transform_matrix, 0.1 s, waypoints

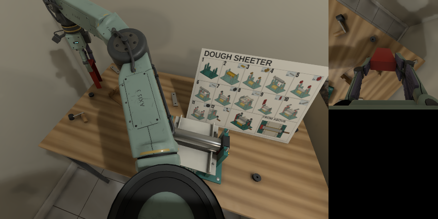R 792 365 954, 0 0 -100, 96 29 0, 58. Base. Head 2 52. Camera 231 2 1340, 62 2 -79, 3 -100 0
matrix: -0.293 0.956 -0.002 0.792 0.956 0.293 0.000 0.365 0.001 -0.002 -1.000 0.954; gripper: 0.058
base: 0.000 0.000 0.000
head: 0.027 0.907

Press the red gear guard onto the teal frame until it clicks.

matrix: -0.294 0.956 -0.005 0.752 0.956 0.294 0.004 0.322 0.005 -0.003 -1.000 0.998; gripper: 0.049
